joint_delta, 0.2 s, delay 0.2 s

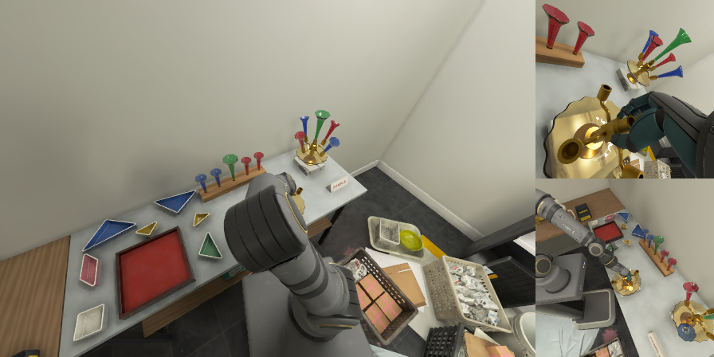R joints -75 28 -74 135 4 11 47, 446 -1 153, -1 0 -100, 76 -65 0, 23, tips 11 21 104, 21 56 105, 5 57 104. Torso joints 579. Camera 36 182 769, 63 -16 -76, -21 -98 3

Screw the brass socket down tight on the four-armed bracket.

R486643492420601676667483t507527490i497489497m499489496
